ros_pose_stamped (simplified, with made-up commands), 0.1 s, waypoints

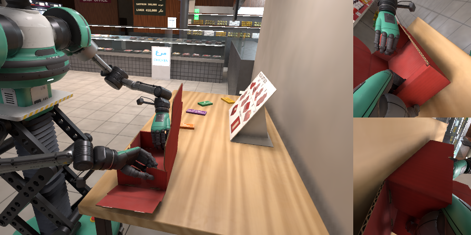R 485 -115 39, 87 0 -49, -6 99 -10, 0, tips 14 41 122, 19 54 125, 4 51 124, -12 49 121, -28 51 109. L 454 109 22, 12 1 -99, -3 100 0, 4, tips 16 -39 122, 20 -58 124, 4 -59 124, -12 -59 121, -28 -59 109. Base. Camera 649 -660 487, -15 91 -39, 98 18 4
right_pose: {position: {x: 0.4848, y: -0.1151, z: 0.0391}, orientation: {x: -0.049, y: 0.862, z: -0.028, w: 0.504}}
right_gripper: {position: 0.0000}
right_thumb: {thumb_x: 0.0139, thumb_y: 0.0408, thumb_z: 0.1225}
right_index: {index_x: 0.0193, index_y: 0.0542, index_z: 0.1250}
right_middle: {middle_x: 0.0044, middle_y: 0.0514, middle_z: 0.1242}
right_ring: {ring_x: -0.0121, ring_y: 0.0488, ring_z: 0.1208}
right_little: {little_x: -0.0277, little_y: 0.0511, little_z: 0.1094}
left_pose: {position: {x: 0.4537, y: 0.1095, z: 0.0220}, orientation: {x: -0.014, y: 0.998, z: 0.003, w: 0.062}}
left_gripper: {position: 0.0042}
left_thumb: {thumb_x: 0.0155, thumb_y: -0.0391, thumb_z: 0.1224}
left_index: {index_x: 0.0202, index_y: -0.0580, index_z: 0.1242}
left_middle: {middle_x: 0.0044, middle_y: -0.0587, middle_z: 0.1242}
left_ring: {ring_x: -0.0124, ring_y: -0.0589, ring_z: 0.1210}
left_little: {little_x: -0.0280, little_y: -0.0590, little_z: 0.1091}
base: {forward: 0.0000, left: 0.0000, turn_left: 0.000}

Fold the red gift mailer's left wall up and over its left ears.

right_pose: {position: {x: 0.4834, y: -0.1156, z: 0.0329}, orientation: {x: -0.052, y: 0.858, z: -0.025, w: 0.510}}
right_gripper: {position: 0.0007}
right_thumb: {thumb_x: 0.0177, thumb_y: 0.0659, thumb_z: 0.1105}
right_index: {index_x: 0.0197, index_y: 0.0363, index_z: 0.1163}
right_middle: {middle_x: 0.0044, middle_y: 0.0453, middle_z: 0.1202}
right_ring: {ring_x: -0.0123, ring_y: 0.0479, ring_z: 0.1207}
right_little: {little_x: -0.0278, little_y: 0.0519, little_z: 0.1094}
left_pose: {position: {x: 0.4535, y: 0.1094, z: 0.0226}, orientation: {x: -0.019, y: 0.992, z: 0.002, w: 0.127}}
left_gripper: {position: 0.0000}
left_thumb: {thumb_x: 0.0166, thumb_y: -0.0534, thumb_z: 0.1173}
left_index: {index_x: 0.0200, index_y: -0.0501, index_z: 0.1212}
left_middle: {middle_x: 0.0047, middle_y: -0.0540, middle_z: 0.1219}
left_ring: {ring_x: -0.0121, ring_y: -0.0571, ring_z: 0.1202}
left_little: {little_x: -0.0278, little_y: -0.0584, little_z: 0.1090}
base: {forward: 0.0000, left: -0.0004, turn_left: 0.000}
